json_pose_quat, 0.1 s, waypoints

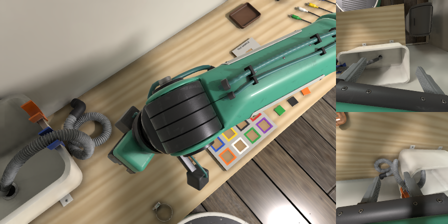R 484 128 1044, 22 38 -90, -58 80 19, 52. L 393 512 1200, 0 0 -100, 0 100 0, 110. Camera 351 113 1522, 32 -16 -93, -37 -93 3
{"right": {"position": [0.484, 0.128, 1.044], "rotation": [0.166, -0.281, 0.933, 0.152], "gripper": 0.052}, "left": {"position": [0.393, 0.512, 1.200], "rotation": [0.001, 0.000, -1.000, 0.001], "gripper": 0.110}}

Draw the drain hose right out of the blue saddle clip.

{"right": {"position": [0.493, 0.135, 1.035], "rotation": [0.189, -0.314, 0.915, 0.170]}, "left": {"rotation": [0.000, 0.000, -1.000, 0.000]}}
